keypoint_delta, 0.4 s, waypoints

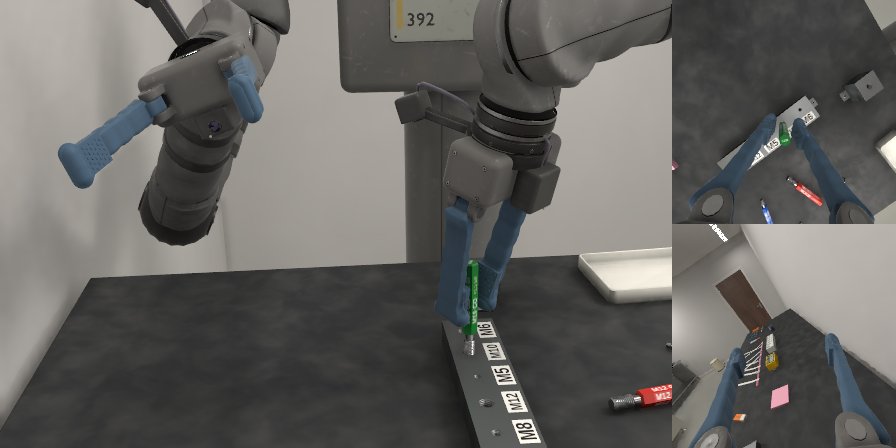R -133 151 608, -8 7 -99, -93 34 10, 124. L 105 342 710, -18 97 18, 71 0 70, 25. Camera 421, -1 35 94, 100 4 0

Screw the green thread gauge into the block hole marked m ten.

R500500500500500500500500500 L513502528428496449516496426
